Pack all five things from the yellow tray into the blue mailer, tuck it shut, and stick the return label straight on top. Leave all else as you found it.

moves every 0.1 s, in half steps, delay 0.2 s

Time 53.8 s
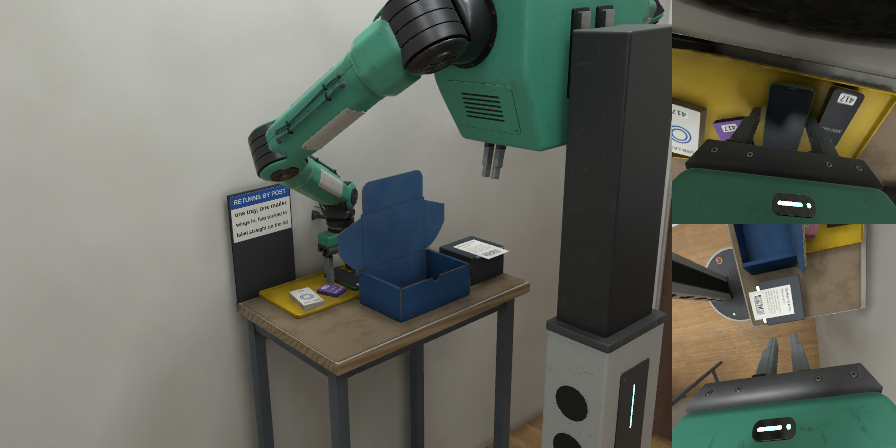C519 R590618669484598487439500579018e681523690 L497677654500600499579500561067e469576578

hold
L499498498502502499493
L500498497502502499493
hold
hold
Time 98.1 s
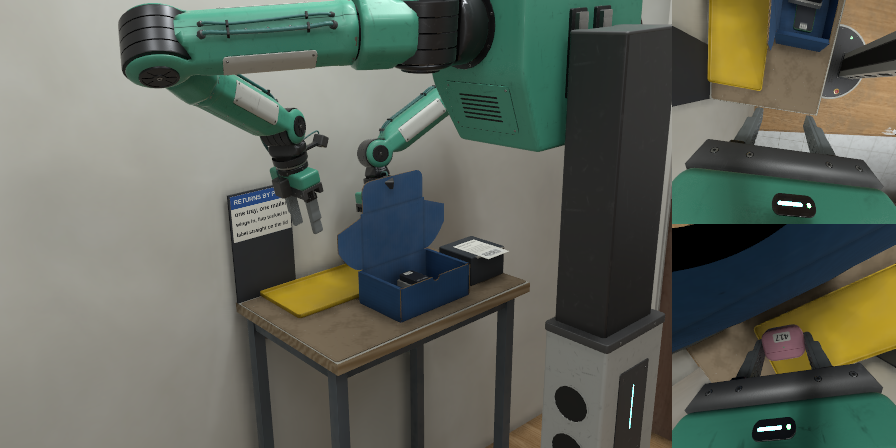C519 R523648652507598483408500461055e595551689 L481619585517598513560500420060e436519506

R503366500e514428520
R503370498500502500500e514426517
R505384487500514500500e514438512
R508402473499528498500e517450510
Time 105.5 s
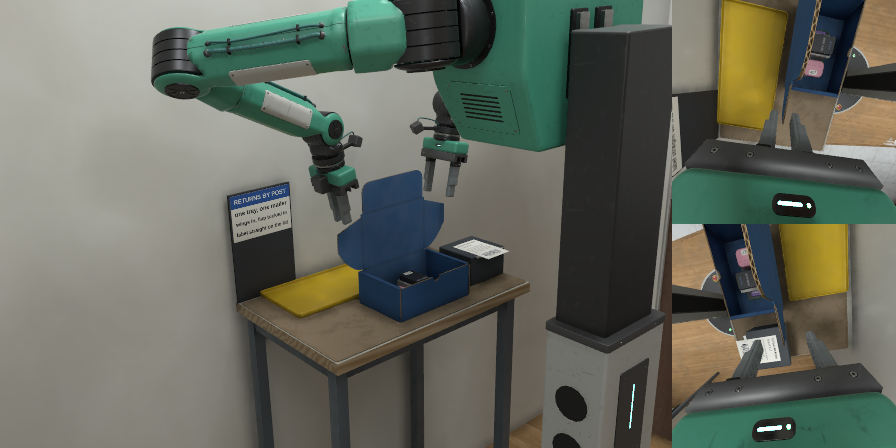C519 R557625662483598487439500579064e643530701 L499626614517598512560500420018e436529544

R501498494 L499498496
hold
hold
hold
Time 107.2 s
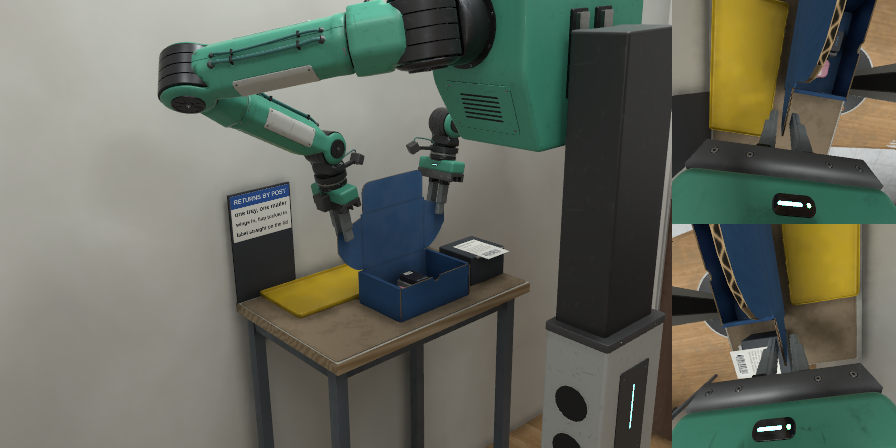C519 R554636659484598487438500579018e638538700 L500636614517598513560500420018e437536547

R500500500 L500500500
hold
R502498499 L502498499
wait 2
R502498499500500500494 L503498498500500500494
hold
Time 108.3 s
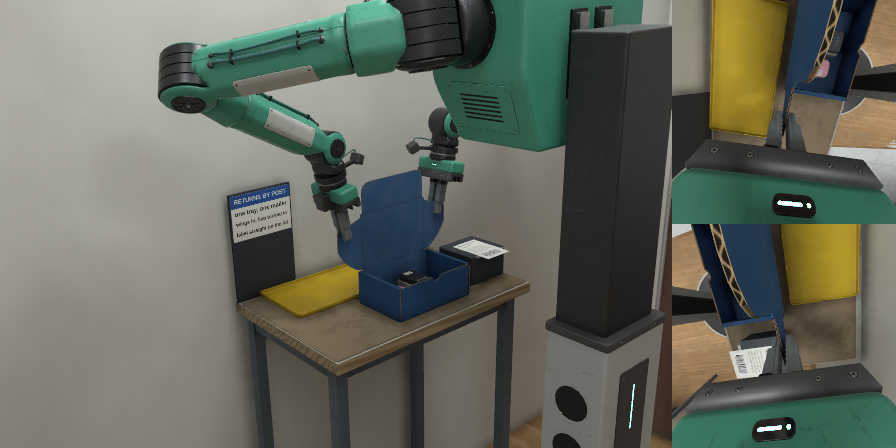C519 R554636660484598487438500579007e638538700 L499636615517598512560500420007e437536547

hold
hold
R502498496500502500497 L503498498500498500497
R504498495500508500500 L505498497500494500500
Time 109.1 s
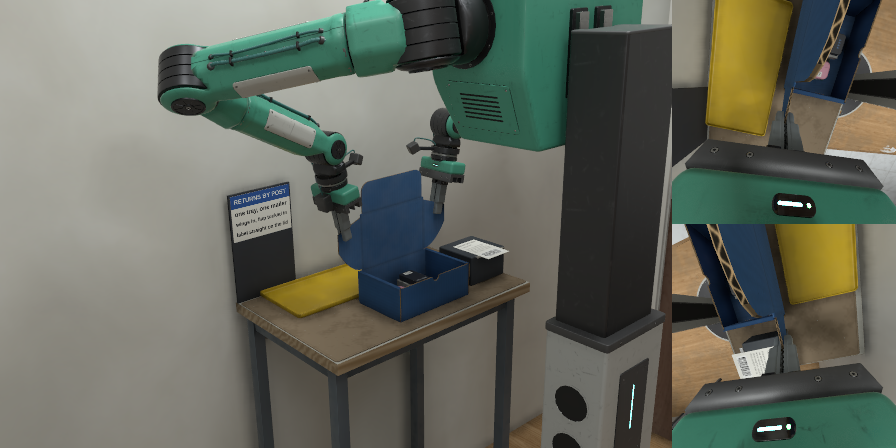C519 R555636659482598489445500584002e638538700 L500636614516598513567499426002e437537546

R510498479500554500500 L520498486503446500500e505528489
R507498475500558500500 L521500488502444499500e508536490
R504500475500560500500 L522500490502440499500
R502500474500558500500 L523500491503440500500
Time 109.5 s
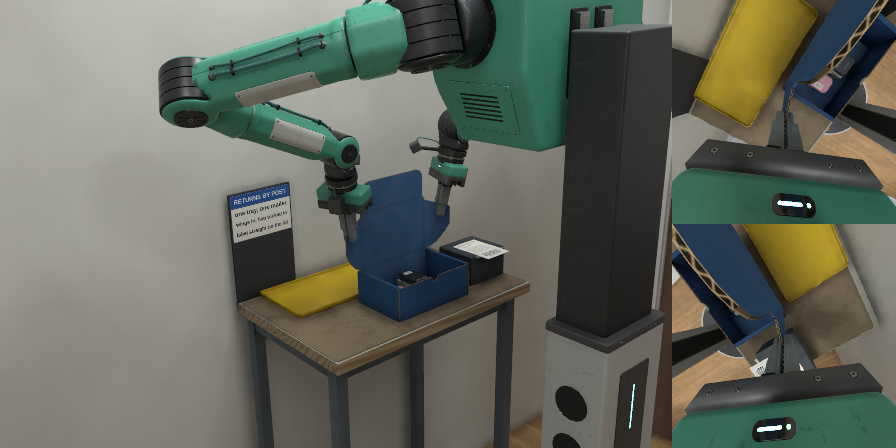C519 R556636655479598496479499598002e642543699 L503636611509598519589501454002e438541543

R500500476501558502500 L524500493503442500500
R499500474502558503500 L524502496504442499500
R497502475502558503500e482546485 L525502497506442501500e519546513
R496502473502558506500e479546483 L525504497506442501500e521548517
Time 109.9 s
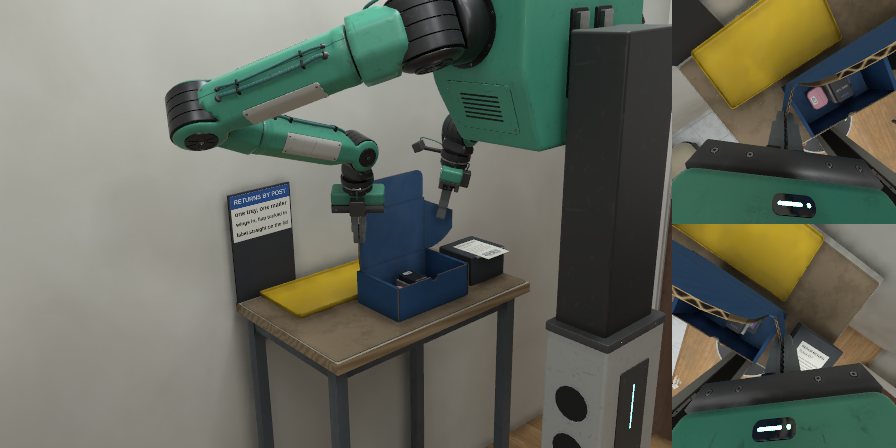C519 R556636650478597507523498597002e642552696 L508636610499597523600502497002e440551542

R494504475503558508500e481548479 L523504498508442501500e525552514
R494504475504556509500e482552474 L525506497511444502500e528554512
R498508477506548513500e486552473 L524508496515452504500e530552508
R503510476510538515500e490550472 L521512492519462506500e530552501
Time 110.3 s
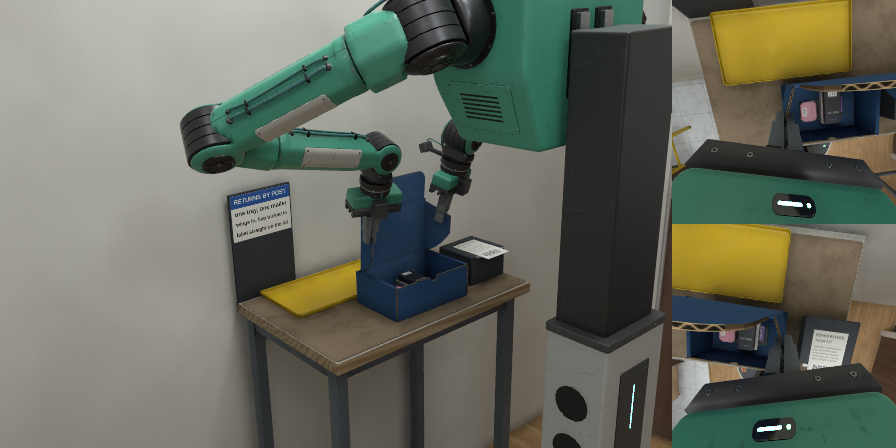C519 R555637645479596520562498579002e638563692 L513637610487596525592502539002e445562544

R507514478514526517500e498544472 L519516489521472510500e528548498
R511518480517516520500e504538475 L516520484524484513500
R513522481519508521500 L513522481523492516500
R515524482521502519500 L512524482521496517500
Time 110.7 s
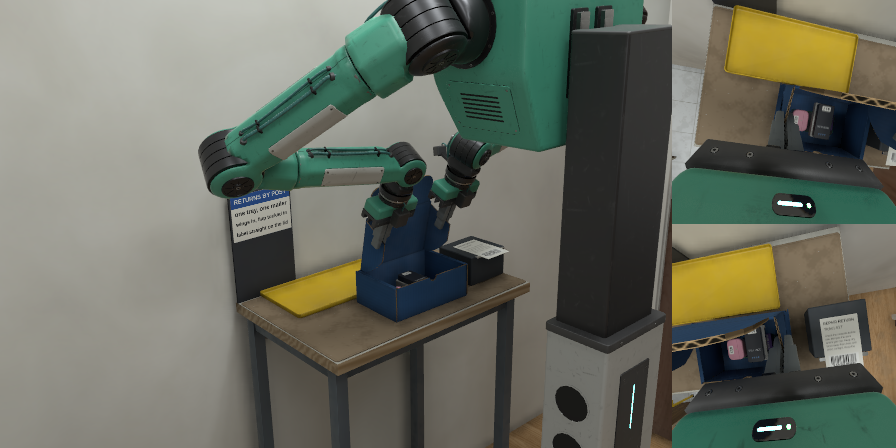C519 R555639641473590535579500561002e635574686 L518639609473590535579500561002e452573545

R516526484523500518500 L510526483523498518500
R516528484523500518500 L510526483523500518500e524530493
R512526486520500518500 L509524484521500517500e522526497
R512522489515500514500 L506520488518500515500
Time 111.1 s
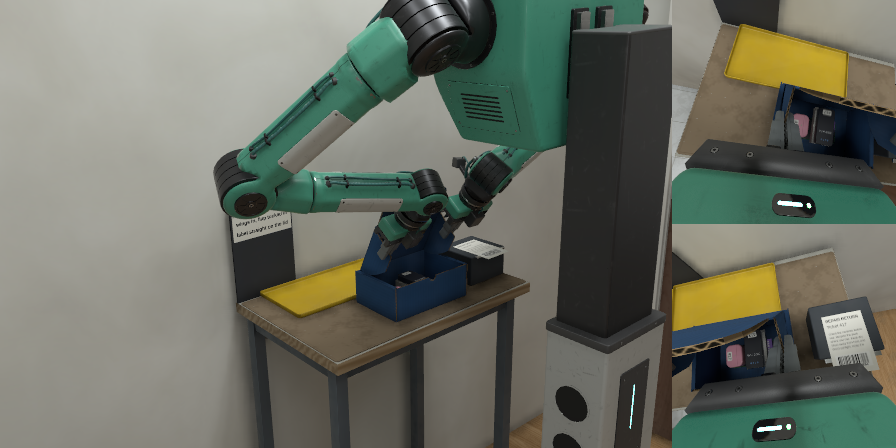C519 R557644637461576552580501559003e636582680 L520644605461576551578498562002e458582543

R510518493510500510500 L503514490512500511500
R508514494505500507500e501504494 L501510494509498506500
R506510498 L500506497
R506506498497500500500
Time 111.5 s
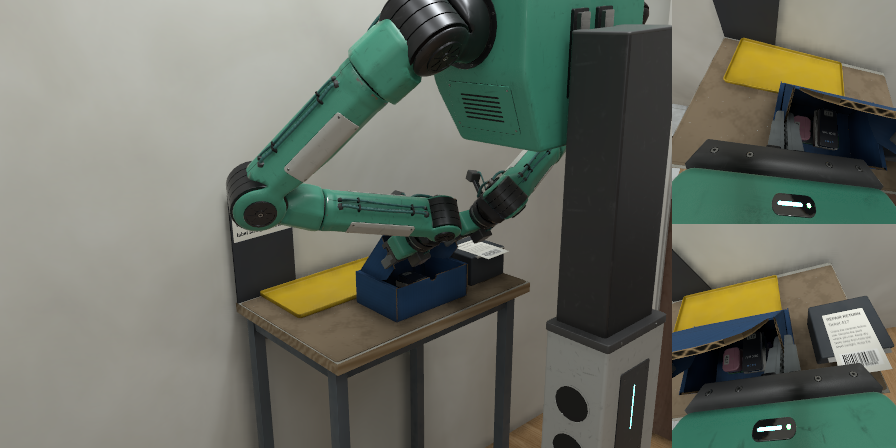C519 R559647635453564561580502559003e637588675 L522648603454565561579498562002e462587542

hold
hold
L499500498497500500528
hold
R504506499497498500500
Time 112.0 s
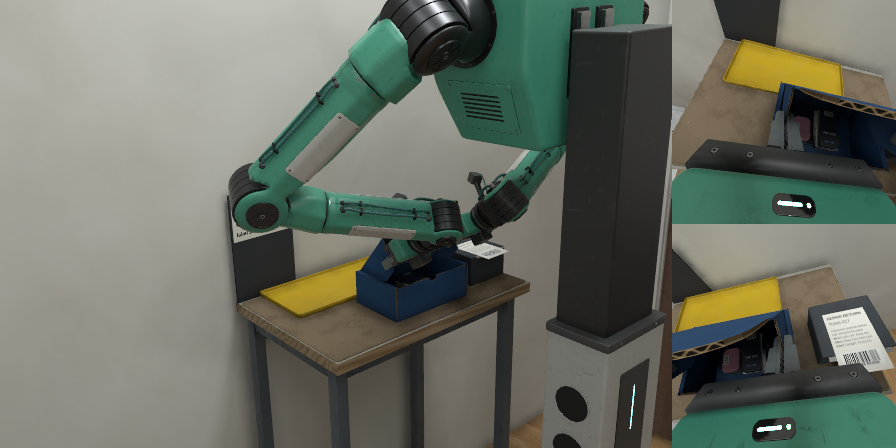C519 R559648635453563562581502559002e636588674 L522648603453563562578497562002e463588542

R504506499
L506492491500500500500
L515480480
L520474469498502494500
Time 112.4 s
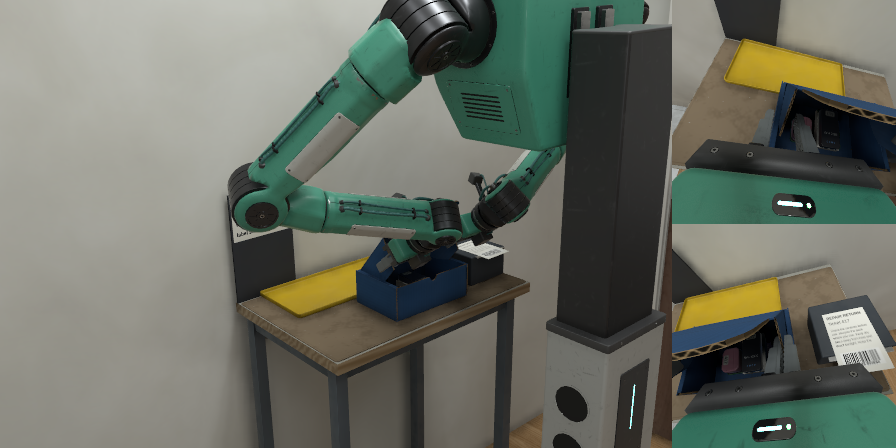C519 R559648635453562562581502559002e636588674 L522648603453564561578498562030e463588542

L515476465495504486500e480486482
L505484462490508475500e460462467
L495492457485510461500e439436440
L490492454483510448500e428410421
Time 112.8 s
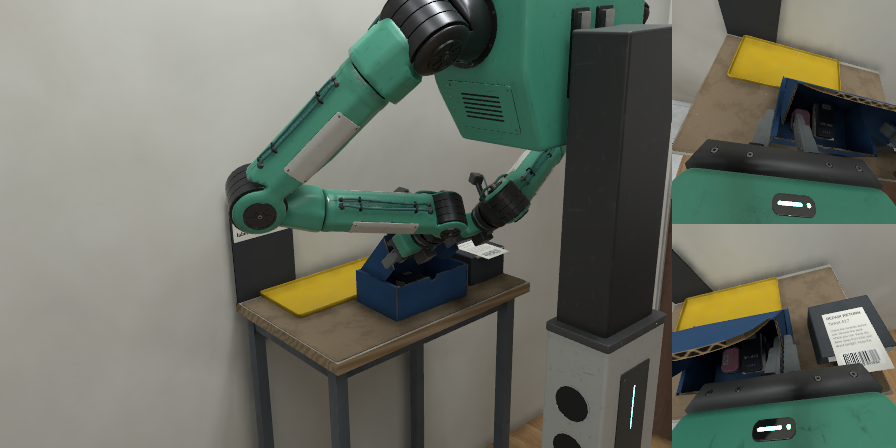C519 R559648635452562562580502559002e636589674 L525644598457567561579495561030e461587539

L490490451483508441500e428396411
L493486456485504437500e442392406
L496482463487498436500e457398411
L499476474490490434500e471408417
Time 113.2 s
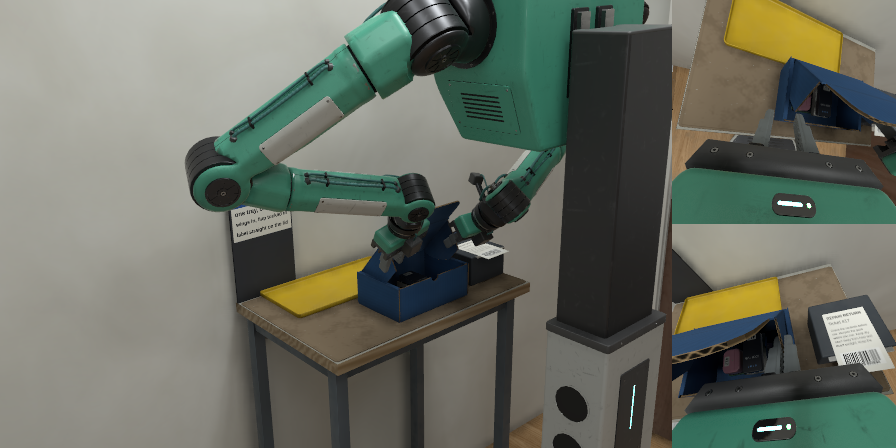C519 R559648635452562562580502559002e636588674 L523642588489584553577474558030e448570523

L499474484493484431500e483420427
L501472494496482432500
L505468504499480432500
L506466513503478434500
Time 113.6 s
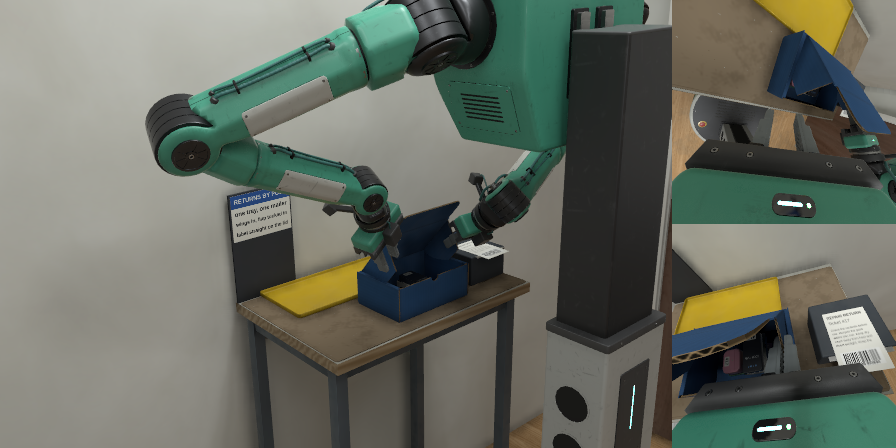C519 R559648635452562562580502559002e636589674 L522638582528584547553446565030e441550505

L508464519505478433500
L510462525506480435500
L510460532507480437500e494500526
L511462534508482438500e499518523
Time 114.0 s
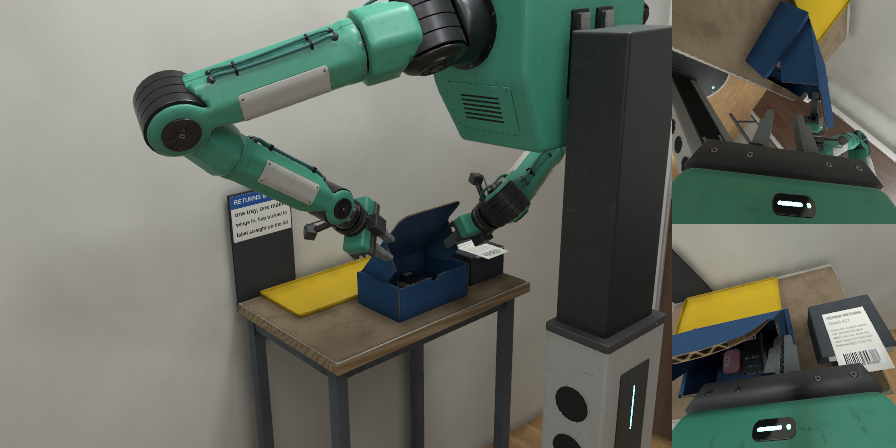C519 R559648635452562562580502559002e636589674 L523631584556562555509429570030e440542500

L513464532510484442500e501528526
L520472535510486454500
L531486541507492471500
L536496541502496486500
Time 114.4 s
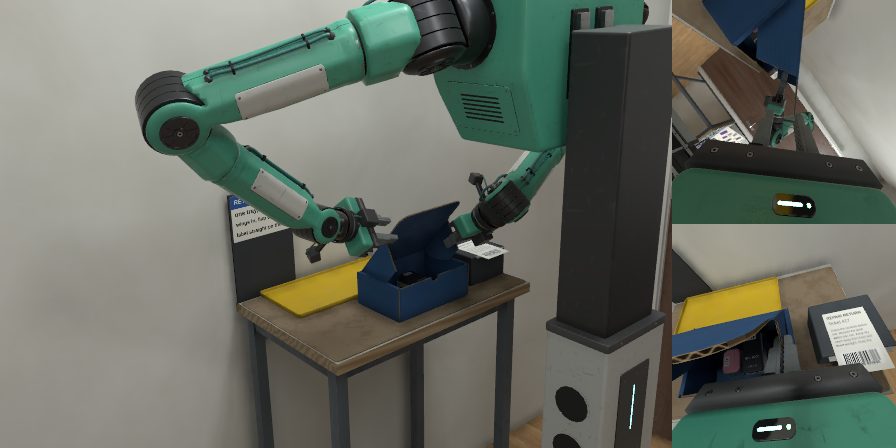C519 R559648635452563562580502559002e636589674 L524623591569529566466432565030e439544505

L534500535
L526502523
L514502510
hold
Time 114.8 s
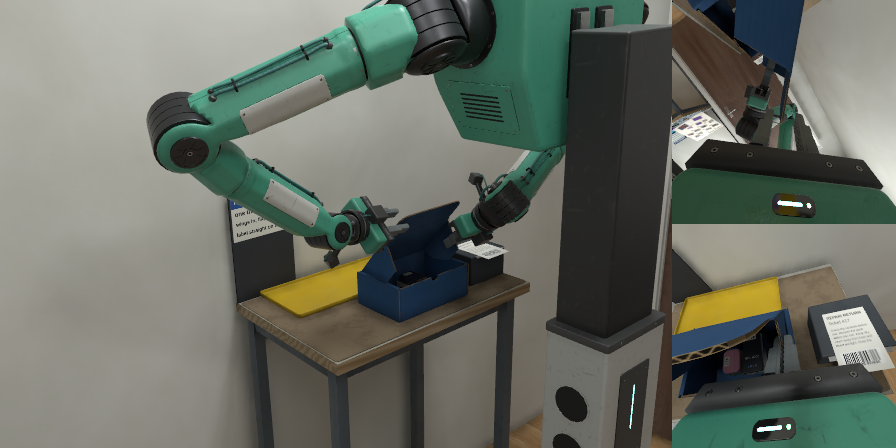C519 R559648635452563562580502559002e636588674 L531621600569517570454436561030e441553511

hold
L503500500
hold
hold
hold
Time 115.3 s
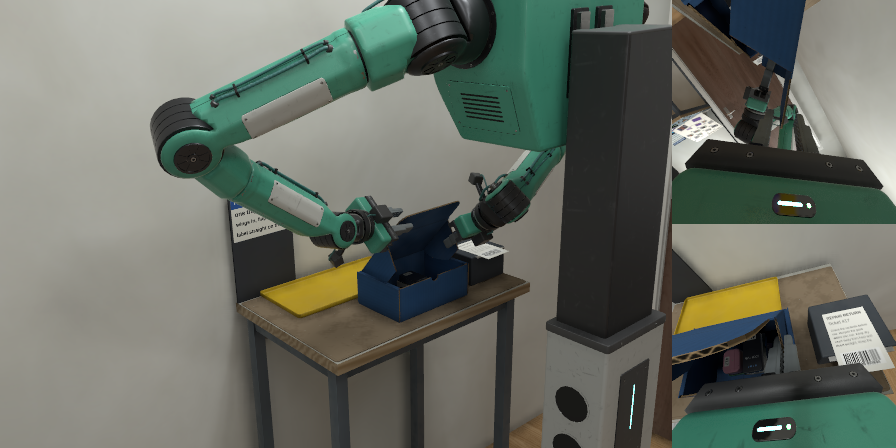C519 R559648635452563562580502559002e636588674 L532622601569518570454436561030e441555512

hold
L504498499
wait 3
R504504499496500498540 L502500499502500499470
R504504499496500498540
R503502500499498498540
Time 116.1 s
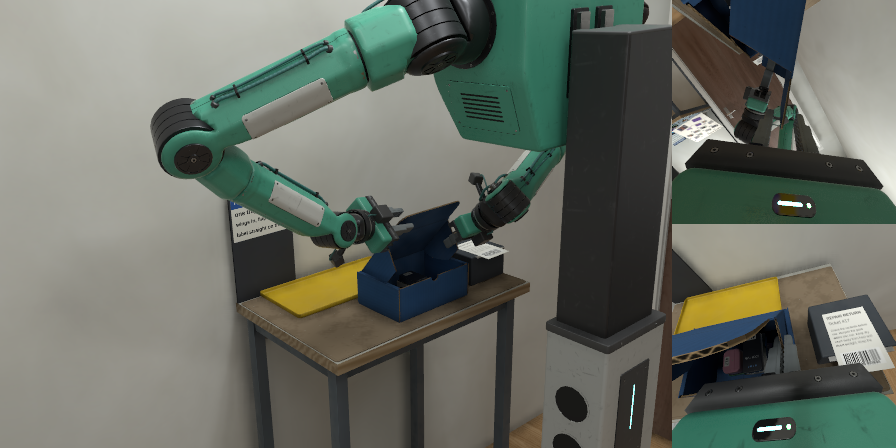C519 R559648635453563562580502559003e636588674 L532622601569517570454435561030e441555513

R500500500500498500540
R502498499500500500535
hold
hold
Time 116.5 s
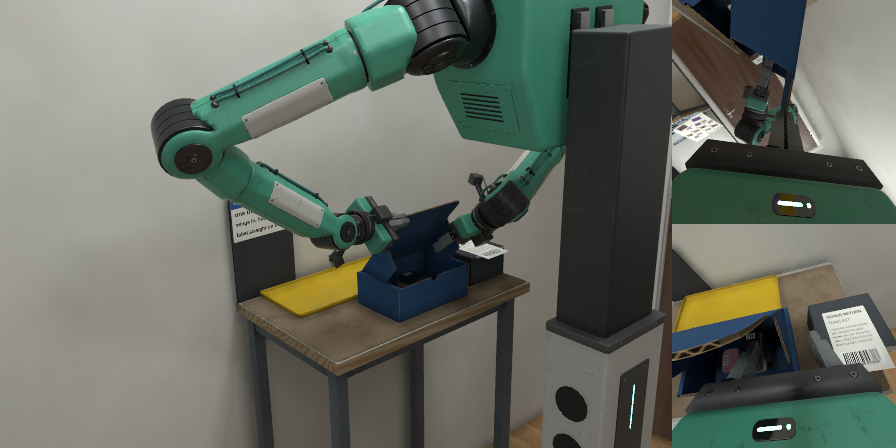C519 R559649635453564561580503560084e637588674 L532622601569517570454435561002e441555513

hold
R505494494
R514484485
R525476483499496498500 L503500500
R532474490498490494500
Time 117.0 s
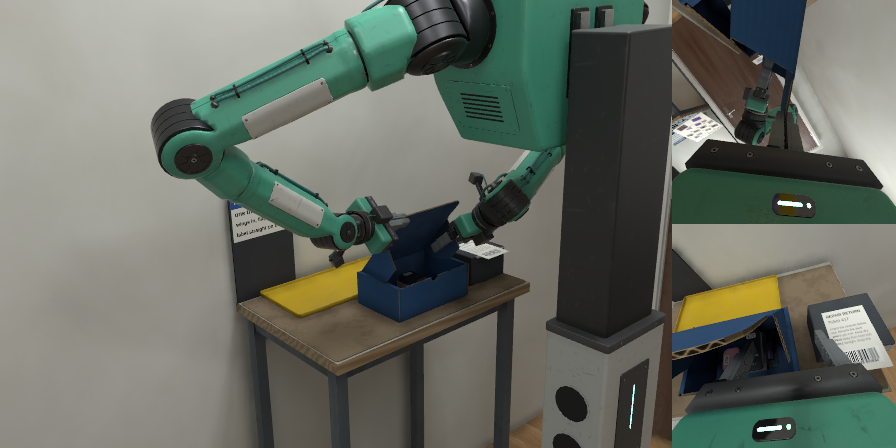C519 R560648634453564561580502559088e637588674 L532622601569517570454435561002e441555513

R542478507498478487500e528452539 L504500499501500502500
R552488532498464477500e546418563 L503502498506498505500
R557492550497454471500 L507506495514498512500
R561490555496448466500e599384555 L507510493524498520500
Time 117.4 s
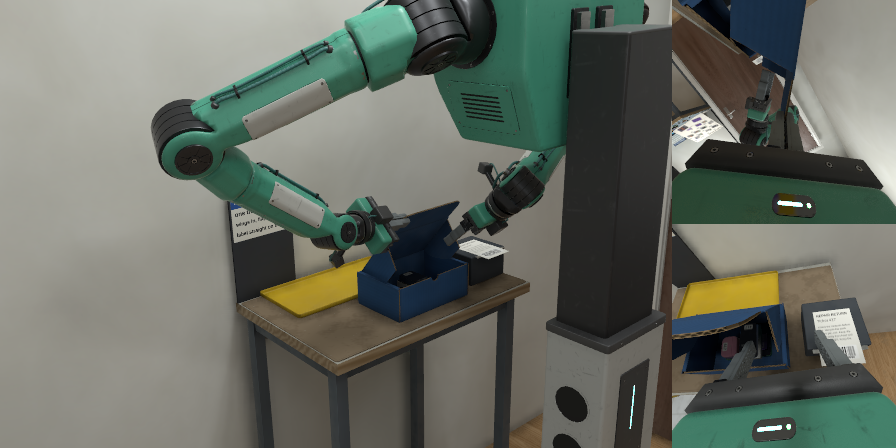C519 R567643634451568554573497569088e641584678 L532622601569517570455434560002e441555513

R545480544496446466500e601398532 L509516489533498526500
R522468524493444466500e554406528 L511520488539500531500
R500460507493446466500e507418531 L509522489544498535500
R486456500495446465500e477428533 L505524489547498536500
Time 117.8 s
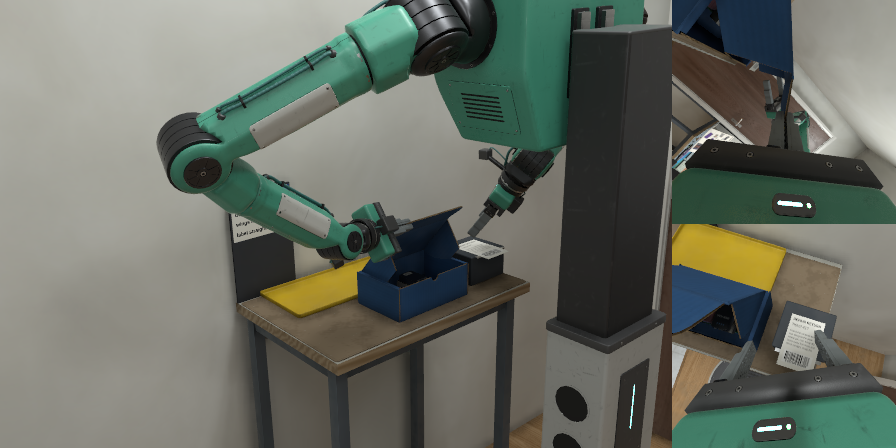C519 R578640644453582533539486591088e660561689 L534625599567513573466418545002e444560508

R481456497496444466500 L503526490547500536500
R482456495496444466500 L503526493547500536500
R475460488498446465500 L504526495547498536500
R460470477496450466500e384452523 L502526496547498536500
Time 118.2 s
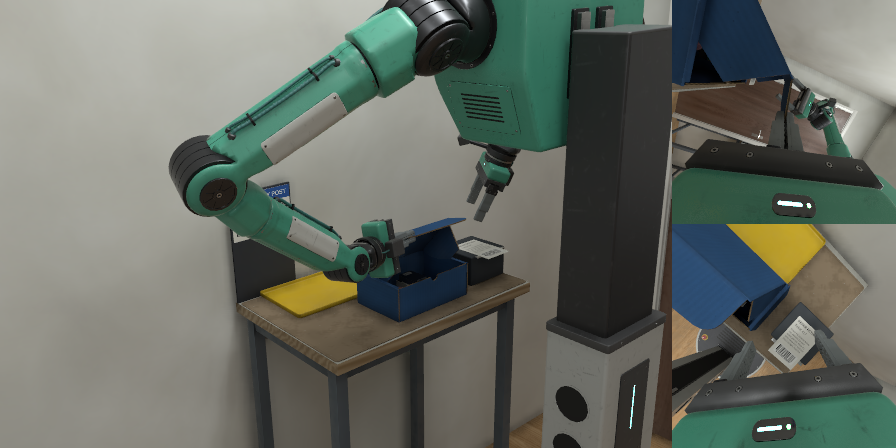C519 R575630645466593512495485599088e657545696 L535630597565504576490401514002e449568504

R442484460497456471500e370484510 L499526498547498536500
R428498443497466478500e350504495 L498524501547500536500
R419508432497472482500 L498524504547500536500
R416510432499476484500 L496522505546500534500
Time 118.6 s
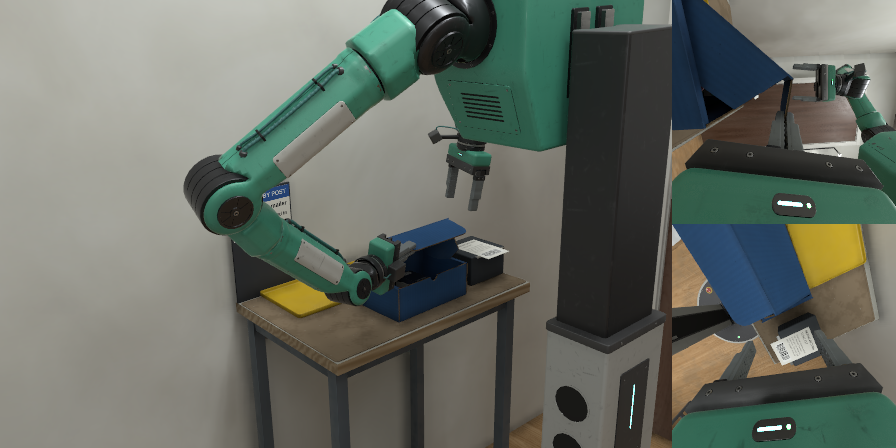C519 R565625639486599501458493591088e634534701 L535636597565495576516404479002e454576504

R421518436498478487500 L496520505543500531500
R431530443499480488500 L496516505538500527500e513522518
R451542458499486491500 L497510507529498521500e507514517
R474552477499492496500 L499506506519498513500e505510511
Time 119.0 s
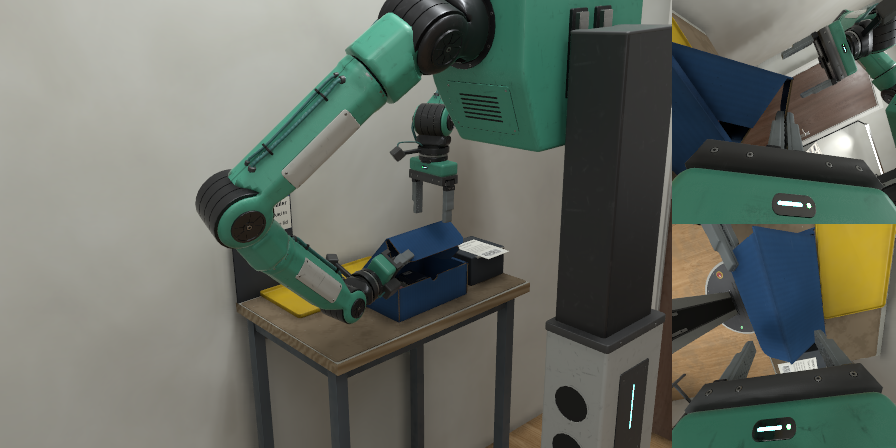C519 R546629625498600498443501582088e602537695 L534642598567486573538422450002e458582506

R493552490 L502502503510500508500
R502542496
R503526500
R503512500 L502498499504500499500
